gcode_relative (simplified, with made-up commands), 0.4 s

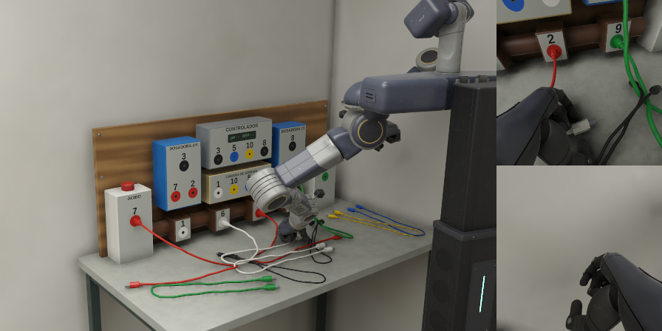R 496 -146 298, 33 -44 -84, 14 -85 50, 13, tips 17 27 106, 17 67 107, 6 43 74, -10 40 66, -21 39 59. L 467 197 -2, 21 -46 -86, -91 -42 0, 21, tips 17 -21 106, 17 -72 108, 6 -44 74, -10 -40 66, -21 -39 59. Base. Camera -1238 1054 769, 90 -35 -26, -36 -93 1

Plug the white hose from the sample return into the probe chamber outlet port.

T1 G91 G1 X0.0 Y0.0 Z0.0 A0.0 B0.0 C0.0 S13.2
T2 G91 G1 X-0.2 Y0.6 Z-2.2 A0.0 B0.0 C0.0 S10.4
T2 M100 (thumb) 0.7 -12.9 -2.4
T2 M100 (index) 2.2 14.4 -3.8
T2 M100 (middle) 0.0 0.0 -3.2
T2 M100 (ring) 0.7 0.1 -2.0
T2 M100 (little) -0.3 0.1 -2.2
